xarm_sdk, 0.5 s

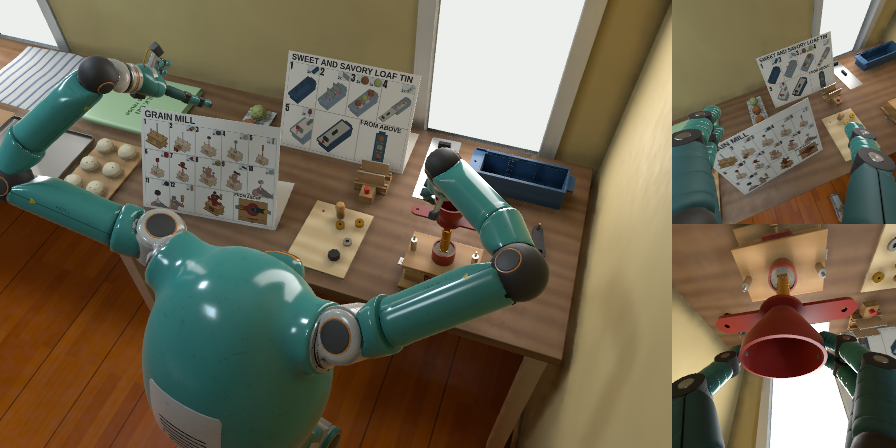R 491 -246 291, 44 1 -90, -4 100 -1, 74, tips 0 -48 145, 12 42 146, -12 44 147. L 341 366 512, 79 -7 -61, -22 -96 -18, 126, tips 0 75 145, 12 -74 147, -12 -74 147. Base. Camera -409 -516 1338, 53 35 -77, 51 -86 -4
right.set_servo_cartesian([490.6, -246.1, 290.9, -179.5, 25.8, -177.5])
right.set_gripper_position(500)
right.move_thumb(0.0, -48.2, 145.4)
right.move_index(11.5, 42.4, 146.4)
right.move_middle(-11.5, 43.9, 146.6)
left.set_servo_cartesian([340.6, 365.7, 512.0, -163.5, -50.3, -25.9])
left.set_gripper_position(850)
left.move_thumb(0.0, 75.1, 145.4)
left.move_index(11.5, -74.1, 146.5)
left.move_middle(-11.5, -74.1, 146.5)
base.move(0.0, 0.0, 0.0)

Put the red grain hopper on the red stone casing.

right.set_servo_cartesian([489.3, -245.1, 205.1, -179.6, 25.9, -177.4])
right.set_gripper_position(402)
right.move_thumb(0.0, -29.5, 143.6)
right.move_index(11.5, 27.9, 144.6)
right.move_middle(-11.5, 29.2, 144.7)
left.set_servo_cartesian([340.9, 365.5, 512.1, -163.7, -50.4, -25.9])
base.move(0.0, 0.1, 0.0)
